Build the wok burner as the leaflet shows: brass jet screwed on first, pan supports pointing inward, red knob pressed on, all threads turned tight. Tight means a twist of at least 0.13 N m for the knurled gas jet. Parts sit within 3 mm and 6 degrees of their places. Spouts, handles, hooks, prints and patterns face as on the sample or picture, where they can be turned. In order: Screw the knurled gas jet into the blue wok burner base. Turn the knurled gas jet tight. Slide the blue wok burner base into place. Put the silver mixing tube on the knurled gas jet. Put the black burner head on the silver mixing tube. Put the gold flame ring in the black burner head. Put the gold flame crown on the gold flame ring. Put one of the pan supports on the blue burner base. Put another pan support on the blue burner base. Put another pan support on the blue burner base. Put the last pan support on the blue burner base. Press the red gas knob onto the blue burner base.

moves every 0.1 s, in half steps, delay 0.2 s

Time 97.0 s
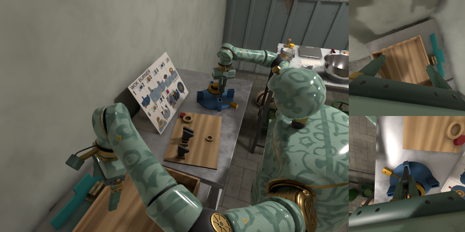C540 R563668503500600500400500491010e633627504 L452627326474594479443502582110e514596287

R501502498
R500500500
hold
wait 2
R500502500
R499508502
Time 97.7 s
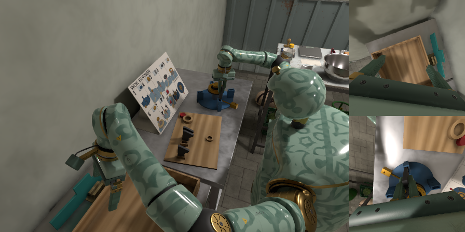C540 R563670503500600500400500491010e634628504 L452627326474594479443502582110e514596287

R499510502
R500508500
R500510500
R500512500
R501514498
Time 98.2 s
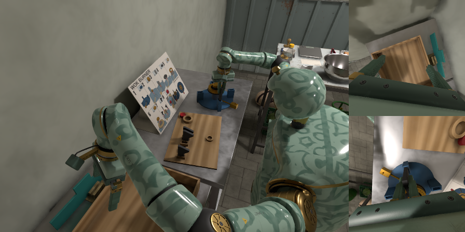C540 R563672504500600500400500491010e634629504 L452627326474594479443502582110e514596287

R503514499
R501516498
R501516498
R501514498
R501512498
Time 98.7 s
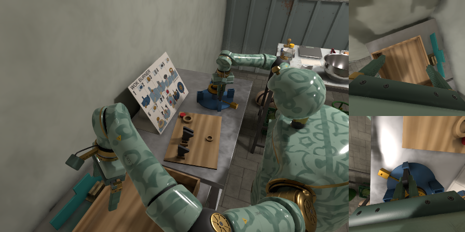C540 R563676504500600500400500491010e634630504 L452627326474594479443502582110e514596287

R501506498
hold
hold
R501498498500500500514
hold
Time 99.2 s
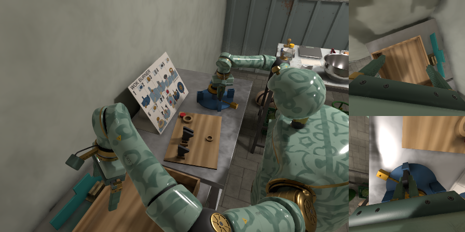C540 R563679504500600500400500490010e634631504 L452627326474594479443502582110e514596287

R500500500
hold
R502498501
R503486499
R501470498
